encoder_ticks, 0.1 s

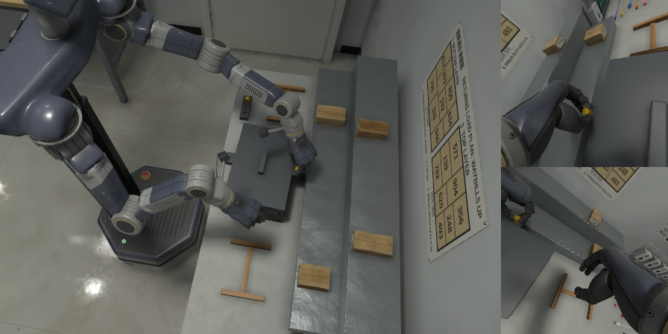R joints 30 35 -31 100 14 -92 13, 545 -240 232, 1 3 -100, 100 -9 1, 33, tips 14 23 125, 24 71 125, 6 70 125, -10 40 66, -21 39 60. L joints 3 66 -61 33 72 -50 -32, 677 -5 137, 2 -1 -100, -64 77 -2, 8, tips 15 -36 124, 24 -58 125, 5 -59 124, -10 -43 56, -22 -42 51. Torso joints 652. Base. Camera 621 -654 1312, -8 47 -88, 99 17 0
2390,2443,1699,3189,2207,999,2199,33,14,23,125,24,71,125,6,70,125,-10,40,66,-21,39,60,2080,2796,1353,2429,2867,1479,1688,8,15,-36,124,24,-58,125,5,-59,124,-10,-43,56,-22,-42,51,652,0,0,2048

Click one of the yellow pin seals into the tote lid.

2390,2443,1699,3188,2208,1000,2198,33,15,23,125,24,71,125,6,70,125,-10,40,66,-21,39,60,2076,2797,1355,2421,2868,1482,1685,0,19,-64,111,21,-46,120,5,-47,118,-11,-42,56,-22,-42,51,652,0,0,2048
